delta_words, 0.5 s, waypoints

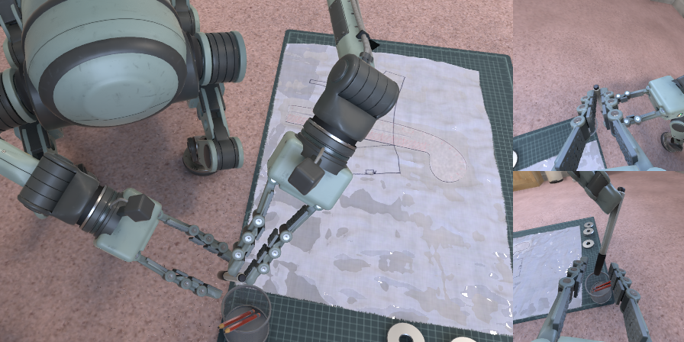R -47 608 299, 82 53 -21, -41 30 -86, 40. L -2 521 266, -50 70 -51, -86 -40 30, 10. Camera 850, 1 79 62, 100 -2 0

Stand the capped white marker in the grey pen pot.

R left 65 up 42 away 17 tipaway 0 L left 2 down 11 away 10 tipnear 4 cw 2 tipright 2 close 9
